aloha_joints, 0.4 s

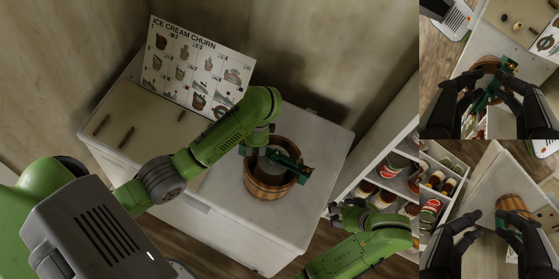R joints 18 -4 74 50 154 138 -23, 572 -244 277, 27 36 -89, -80 60 0, 22, tips 18 -19 147, 18 19 147, -18 19 147, -18 -19 147. L joints -16 9 77 32 105 165 -16, 546 62 296, 0 -1 -100, 73 69 0, 17, tips 19 16 147, 18 -17 147, -18 -17 147, -18 18 147. Torso joints 838. Base. Camera 97 -167 1370, 32 29 -90, 66 -75 0
[-0.281, 0.159, 1.351, 0.563, 1.834, 2.881, -0.274, 0.13, 0.019, 0.016, 0.147, 0.018, -0.017, 0.147, -0.018, -0.017, 0.147, -0.018, 0.018, 0.147, 0.315, -0.064, 1.284, 0.869, 2.691, 2.416, -0.396, 0.17, 0.018, -0.019, 0.147, 0.018, 0.019, 0.147, -0.018, 0.019, 0.147, -0.018, -0.019, 0.147, 0.838, 0.000, 0.000, 0.000]

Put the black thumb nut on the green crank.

[-0.185, -0.147, 1.525, 0.660, 1.938, 2.768, 0.348, 0.13, 0.019, 0.017, 0.147, 0.018, -0.016, 0.147, -0.018, -0.016, 0.147, -0.018, 0.016, 0.146, 0.314, -0.058, 1.255, 0.895, 2.688, 2.419, -0.396, 0.17, 0.018, -0.019, 0.147, 0.018, 0.019, 0.147, -0.018, 0.019, 0.147, -0.018, -0.019, 0.147, 0.841, 0.000, 0.000, 0.000]
